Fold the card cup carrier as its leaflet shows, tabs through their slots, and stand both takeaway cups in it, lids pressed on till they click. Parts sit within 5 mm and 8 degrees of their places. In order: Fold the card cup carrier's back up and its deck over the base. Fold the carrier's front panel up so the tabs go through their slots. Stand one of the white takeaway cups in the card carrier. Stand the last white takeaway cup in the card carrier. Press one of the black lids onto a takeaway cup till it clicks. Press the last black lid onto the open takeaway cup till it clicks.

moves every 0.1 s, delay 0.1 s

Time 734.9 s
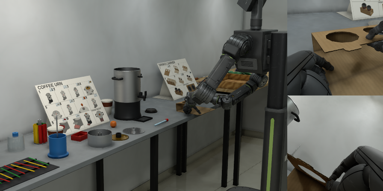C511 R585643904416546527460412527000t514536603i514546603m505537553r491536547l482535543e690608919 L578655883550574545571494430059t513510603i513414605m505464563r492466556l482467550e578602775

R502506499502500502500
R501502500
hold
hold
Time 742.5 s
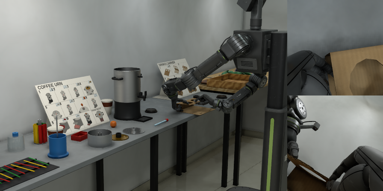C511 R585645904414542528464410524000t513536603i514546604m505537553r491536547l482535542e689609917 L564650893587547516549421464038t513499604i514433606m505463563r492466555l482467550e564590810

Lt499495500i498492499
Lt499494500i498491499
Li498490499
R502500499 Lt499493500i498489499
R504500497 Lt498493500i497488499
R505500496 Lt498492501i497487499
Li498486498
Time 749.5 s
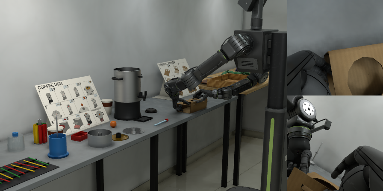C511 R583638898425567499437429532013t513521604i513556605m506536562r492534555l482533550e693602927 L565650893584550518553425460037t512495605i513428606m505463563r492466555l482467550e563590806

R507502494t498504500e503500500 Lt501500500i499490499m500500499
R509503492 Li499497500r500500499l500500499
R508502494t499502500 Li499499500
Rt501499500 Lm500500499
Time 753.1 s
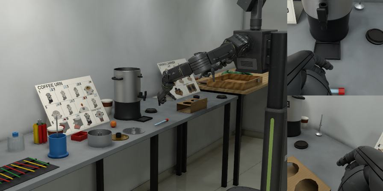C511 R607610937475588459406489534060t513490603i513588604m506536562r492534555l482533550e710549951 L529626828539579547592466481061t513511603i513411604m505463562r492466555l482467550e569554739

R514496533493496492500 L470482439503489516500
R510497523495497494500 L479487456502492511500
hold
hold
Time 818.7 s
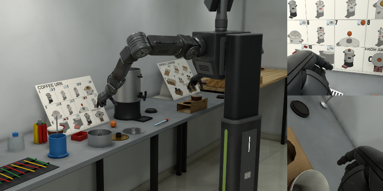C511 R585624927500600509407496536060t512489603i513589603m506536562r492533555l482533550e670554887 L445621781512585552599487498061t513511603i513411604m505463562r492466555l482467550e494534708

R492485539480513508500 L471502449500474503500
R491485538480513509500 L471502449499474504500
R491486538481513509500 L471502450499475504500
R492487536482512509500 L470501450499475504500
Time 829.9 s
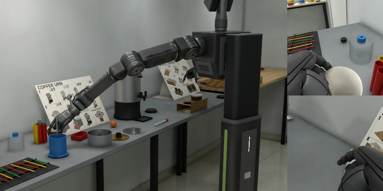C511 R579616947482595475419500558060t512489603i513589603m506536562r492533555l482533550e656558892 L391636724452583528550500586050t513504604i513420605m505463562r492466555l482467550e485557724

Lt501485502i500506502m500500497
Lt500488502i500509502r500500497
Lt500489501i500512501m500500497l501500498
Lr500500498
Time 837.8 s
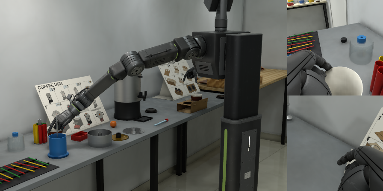C511 R579616947482595475419500558060t512489603i513589603m506536562r492533555l482533550e656558892 L391636724452583528550500586048t514501605i512419605m505462553r491464547l482465543e485557724

hold
hold
hold
Lt499489501i501510502
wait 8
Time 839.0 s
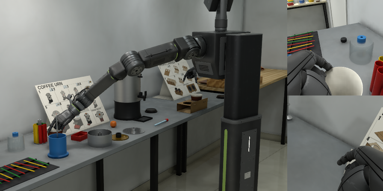C511 R579616947482595475419500558060t512489603i513589603m506536562r492533555l482533550e656558892 L391636724452583528550500586048t514501605i513418606m505462553r491464547l482465543e485557724

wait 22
Lt498489501
hold
hold
hold
hold
Lt500488501i500510501
hold
hold
hold
hold
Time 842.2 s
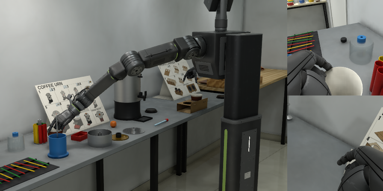C511 R579616947482595475419500558060t512489603i513589603m506536562r492533555l482533550e656558892 L391636724452583528550500586048t513501605i513419605m505462553r491464547l482465543e485557724

hold
L501494500
L502487501
L507479505
L515472510500501500500
L522465516500502500500t501489501
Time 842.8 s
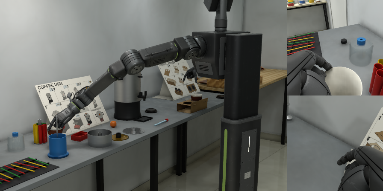C511 R579616947482595475419500558060t512489603i513589603m506536562r492533555l482533550e656558892 L392632725452583527550500586048t512501605i512419605m505462553r491464547l482465543e486552720

L528461522
L534460531500504500500
L540462538500505500500
L544468545501506500500
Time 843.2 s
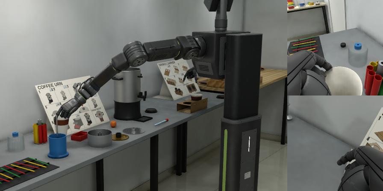C511 R579616947482595475419500558060t512489603i513589603m506536562r492533555l482533550e656558892 L399622731453584528552501585048t512501605i512419605m505462553r491464547l482465543e489544713

L546475549501507500500
L547483552501510500500
L548488552500512500500e505496494
L550493552500514499500e504499495
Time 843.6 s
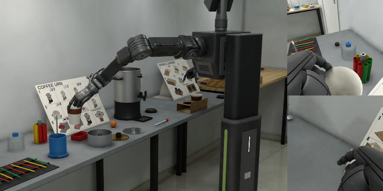C511 R579616947482595475419500558060t512489603i513589603m506536562r492533555l482533550e656558892 L414613747455583532558501581048t513501605i512419605m505462553r491464547l482465543e493537708

L551497550501517499500
L552500549501520499500t502488501
L552503548501522500500
L552505545500524500500
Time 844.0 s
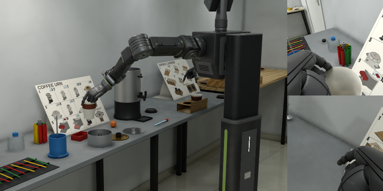C511 R579616947482595475419500558060t512489603i513589603m506536562r492533555l482533550e656558892 L430611764461583539572501570048t513501605i512419605m505462553r491464547l482465543e494536707

L550506542500525499500
L547507538500525499500
L544508535501525499500
L542508532501525500500
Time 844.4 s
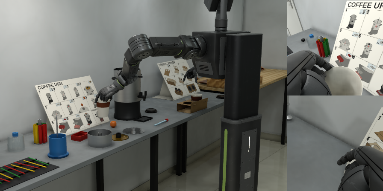C511 R579616947482595475419500558060t512489603i513589603m506536562r492533555l482533550e656558892 L446613778473584548588501548048t514501605i512419605m505462553r491464547l482465543e494537707

L540508531501525500500
L540508529500526500500
L540508529500526499500
L540508528500525499500t499489501
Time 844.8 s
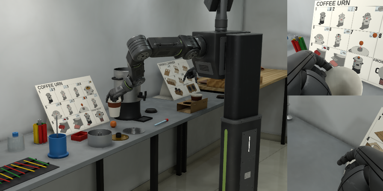C511 R579616947482595475419500558060t512489603i513589603m506536562r492533555l482533550e656558892 L460616789487583554598501522048t514501605i512419605m505462553r491464547l482465543e493538709

L541507528500525499500
L543507528501525500500
L545506528501525500500
L546506528501525500500
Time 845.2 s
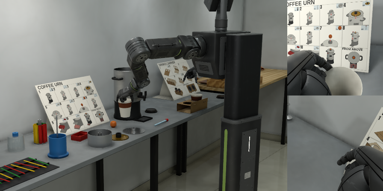C511 R579616947482595475419500558060t512489603i513589603m506536562r492533555l482533550e656558892 L474619799504584555600500493048t513501605i512419605m505462553r491464547l482465543e491541711

L548505529500525500500
L551504530500525500500
L554503531500525500500
L556502533500525499500
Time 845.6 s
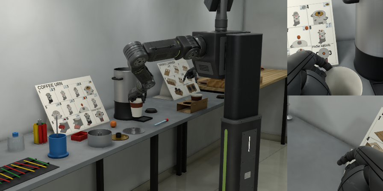C511 R579616947482595475419500558060t512489603i513589603m506536562r492533555l482533550e656558892 L492621810520584551592501462048t513501605i512419605m505462553r491464547l482465543e487548717

L558501535500525499500
L558500538500524499500e488531536
L558499541501523500500t501489501e487532542
L555497544501522500500
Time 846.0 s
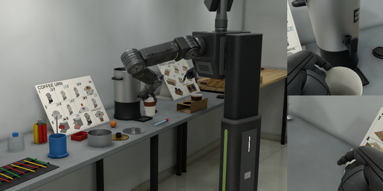C511 R580616947482595475419500558060t512489603i513589603m506536562r492533555l482533550e656558892 L509622820533584544580500440048t513501605i512419605m505462553r491464547l482465543e485556724

L551496547500521500500
L546495550500519500500
L541494552500518500500
L535493553501516500500e498512565
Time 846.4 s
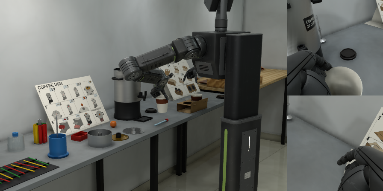C511 R580616947482595475419500558060t512489603i513589603m506536562r492533555l482533550e656558892 L529621838543584534562500421048t513501605i512419605m505462553r491464547l482465543e481568746

L530492554501514500500
L525492554501512500500
L522492554500511500500
L519492554500509500500
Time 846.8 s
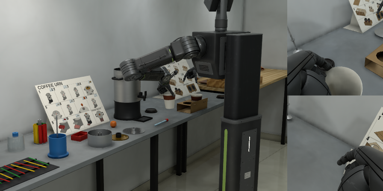C511 R580616947482595475419500558060t512489603i513589603m506536562r492533555l482533550e656558892 L538619853548583527549500413048t513501605i512419605m505462553r491464547l482465543e481570762

L516492553500509500500
L514492552500508500500e512490551
L512492551501507500500e514487549
L511491549501507500500
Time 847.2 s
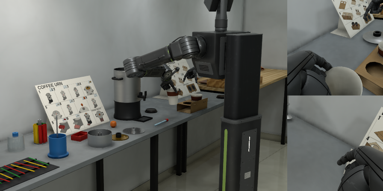C511 R580616947482595475419500558060t512489603i513589603m506536562r492533555l482533550e656558892 L545616873551584520538499408048t513501605i512419605m505462553r491464547l482465543e486567785

L509492546501506500500
L506494532
hold
L500498505
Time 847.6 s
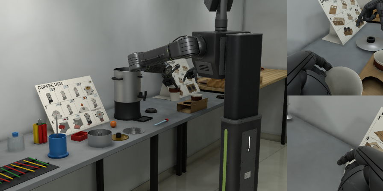C511 R580616947482595475419500558060t512489603i513589603m506536562r492533555l482533550e656558892 L548614886552584518532500405048t513501605i512419605m505462553r491464547l482465543e490564795

hold
hold
hold
hold
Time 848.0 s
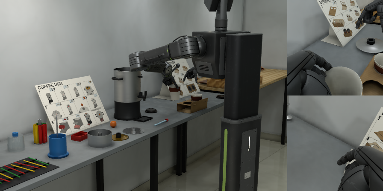C511 R580616947482595475419500558060t512489603i513589603m506536562r492533555l482533550e656558892 L548614888552583518532500405048t513501605i512419605m505462553r491464547l482465543e491564796

hold
L499500497
hold
hold
hold
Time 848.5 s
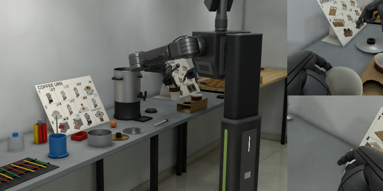C511 R580616947482595475419500558060t512489603i513589603m506536562r492533555l482533550e656558892 L548614888552583518532500405048t513501605i512419605m505462553r491464547l482465543e490564796

hold
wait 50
L515500507500500501500
L530500516500500502500
L543501523500500503500e529505536
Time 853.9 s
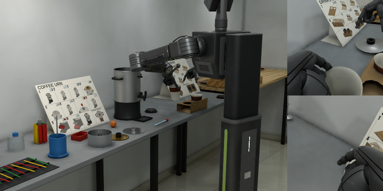C511 R580616947482595475419500558060t512489603i513589603m506536562r492533555l482533550e656558892 L551615890551584518532500405048t513501605i512419605m505462553r491464547l482465543e493565799

L547501525500500504500e534505538
L547502525500500504500e537505537
L545504523501500504500e538506533
L534513517
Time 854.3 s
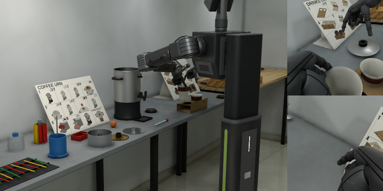C511 R580616947482595475419500558060t512489603i513589603m506536562r492533555l482533550e656558892 L566616899548586517532501405048t513501605i512419605m505462553r491464547l482465543e504567811

L522523511501500502500
R499499498 L511531504
L504534501
L501536499
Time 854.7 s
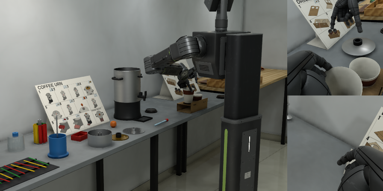C511 R580616947482595475419500558060t512489603i513589603m506536562r492533555l482533550e656558892 L572625902546587518532502405048t513501605i512419605m505462553r491464547l482465543e512572814

L500535498
L500528498
L500520498t501491501i500507501
L500511498t500497500i500502500
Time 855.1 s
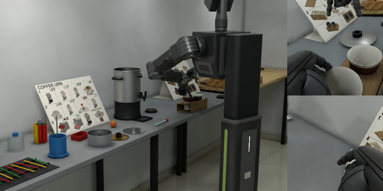C511 R580616947482595475419500558060t512489603i513589603m506536562r492533555l482533550e656558892 L572634902546587518532502405048t513501605i512419605m505462553r491464547l482465543e514577813

Lt500501500i500499500
Lt500502500
Lt500502500i500499500
Lt500502500i500499500
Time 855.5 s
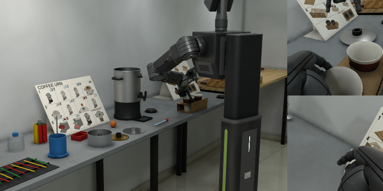C511 R580616947482595475419500558060t512489603i513589603m506536562r492533555l482533550e656558892 L572636902546587518532502405052t513503604i512416605m505462553r491464547l482465543e515579813

Lt500505499i500495499m500500501r500501501l500500501
Lt500507499i501494499m500501504r500500503l501502502
Lm500502506r500500504l500501504
Li500499500m500501506r500501503l500501503
Lm500500505r500502504
Ll501501504
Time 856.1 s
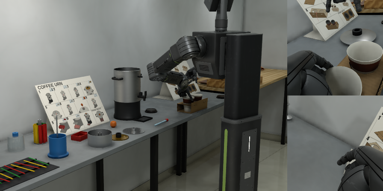C511 R580616947482595475419500558060t512489603i513589603m506536562r492533555l482533550e656558892 L572636902546587518532502405061t513511603i513411604m505464559r491465551l482467546e515579813

Lm500500502r500501503
hold
Lr500500502
hold
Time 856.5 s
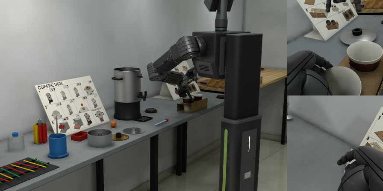C511 R580616947482595475419500558060t512489603i513589603m506536562r492533555l482533550e656558892 L572636902546587518532502405061t513511603i513411604m505464562r491466555l482468550e515579813

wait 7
Lr500499500
hold
hold
hold
hold
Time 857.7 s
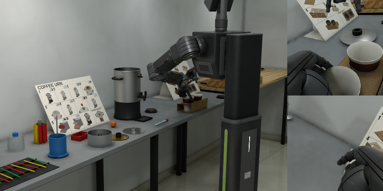C511 R580616947482595475419500558060t512489603i513589603m506536562r492533555l482533550e656558892 L572636902546587518532502405061t513511603i513410604m505464562r492466556l482468550e515579813

hold
hold
Lr501501500
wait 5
Lr499500500
hold
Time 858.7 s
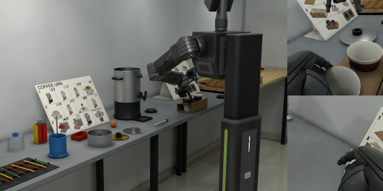C511 R580616947482595475419500558060t512489603i513589603m506536562r492533555l482533550e656558892 L572636902546587518532502405061t513511603i513410604m505464562r492467556l483468550e515579813

hold
hold
Lr500499500
hold
hold
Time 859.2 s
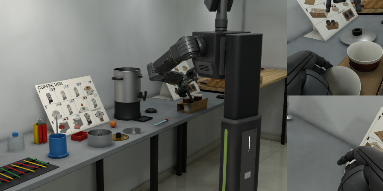C511 R580616947482595475419500558060t512489603i513589603m506536562r492533555l482533550e656558892 L572636902546587518532502405061t513511603i513410604m505464562r492466556l482468550e515579813

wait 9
Lr499500500
hold
hold
hold
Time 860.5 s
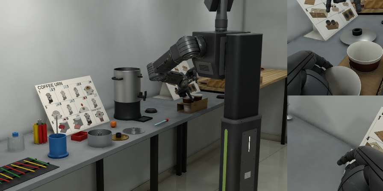C511 R580616947482595475419500558060t512489603i513589603m506536562r492533555l482533550e656558892 L572636902546587518532502405061t513511603i513410604m505464562r491466556l482468550e515579813

hold
hold
hold
Lr501500500
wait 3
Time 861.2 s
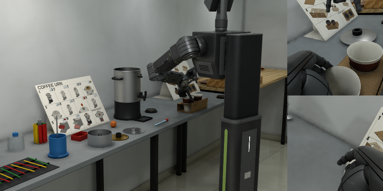C511 R580616947482595475419500558060t512489603i513589603m506536562r492533555l482533550e656558892 L572636902546587518532502405061t513511603i513410604m505464562r492466556l482468550e515579813

hold
hold
Lr500501500
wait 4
Lr500499500
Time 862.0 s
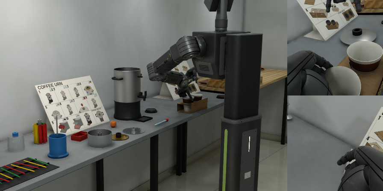C511 R580616947482595475419500558060t512489603i513589603m506536562r492533555l482533550e656558892 L572636902546587518532502405061t513511603i513410604m505464562r492467556l482468550e515579813

hold
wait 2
Lr499500500
hold
hold
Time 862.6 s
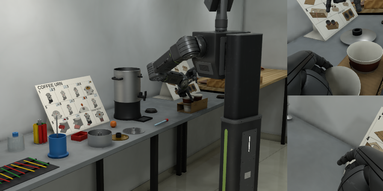C511 R580616947482595475419500558060t512489603i513589603m506536562r492533555l482533550e656558892 L572636902546587518532502405061t513511603i513410604m505464562r491466556l482468550e515579813

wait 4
Lr501500500
hold
hold
hold
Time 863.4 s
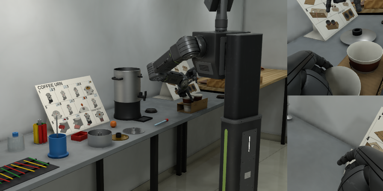C511 R580616947482595475419500558060t512489603i513589603m506536562r492533555l482533550e656558892 L572636902546587518532502405061t513511603i513410604m505464562r492466556l482468550e515579813

hold
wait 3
Lr499500500
hold
hold
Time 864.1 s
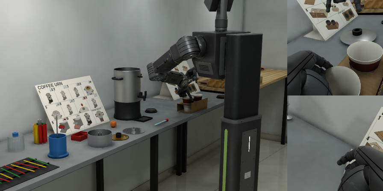C511 R580616947482595475419500558060t512489603i513589603m506536562r492533555l482533550e656558892 L572636902546587518532502405061t513511603i513410604m505464562r492466556l482468550e515579813

hold
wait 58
R489500488499503501500 L496489498e494490503
R478501479498506501500 L491479496
R469502471497508502500 L484471486
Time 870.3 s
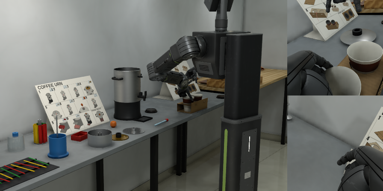C511 R578616946481595475420500559060t512489603i513589603m506536562r492533555l482533550e656558892 L572635902546587518532502405061t513511603i513410604m505464562r491466556l482468550e514577813

R466502468496509503500e495494502 L479469474500500499500
R465503467496510504500 L474473460500499499500
R466504467496510504500 L472479449
R466506468497509503500 L471484443500499499500e458493455
